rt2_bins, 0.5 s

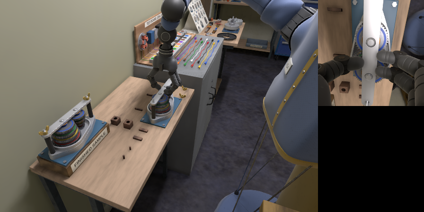R 613 -142 118, 5 -1 -100, -98 21 -5, 20, tips 0 -23 160, 15 19 160, -15 19 160. Base. Camera 468 725 656, 15 -80 -58, -98 -19 0

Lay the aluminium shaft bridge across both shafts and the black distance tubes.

0 128 127 130 128 128 128 214 128 109 138 128 143 135 128 142 134 128 128 128
